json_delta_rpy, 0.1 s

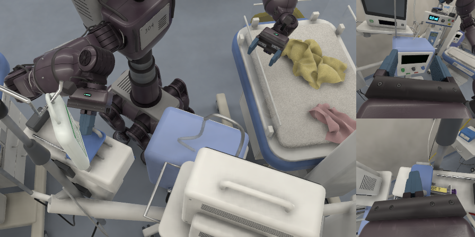R 433 -613 772, 39 -79 -48, -90 -45 0, 0. L 628 -2 614, -1 -100 0, -100 1 0, 75. Camera 829 -775 1507, -28 39 -88, 80 60 1

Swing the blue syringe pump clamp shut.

{"right": {"position": {"x": 0.1, "y": 0.9, "z": -1.7}}}
